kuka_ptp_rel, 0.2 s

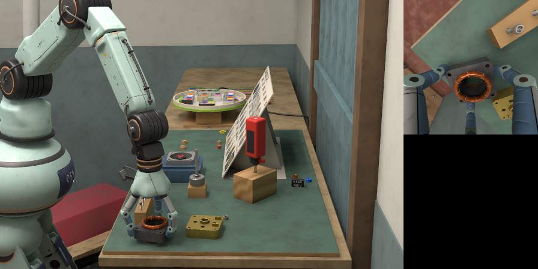R joints 42 45 94 6 36 -72, 394 -366 43, 1 -1 -100, 90 43 0, 85, tips 0 -53 146, 43 25 146, -42 25 146. Torso joints 306. Base. Camera 614 -1718 693, -7 95 -29, 100 6 -2

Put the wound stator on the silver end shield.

PTP_REL {A1 0.01, A2 -0.58, A3 0.19, A4 -0.06, A5 0.36, A6 0.06}
GRIP(69.9)
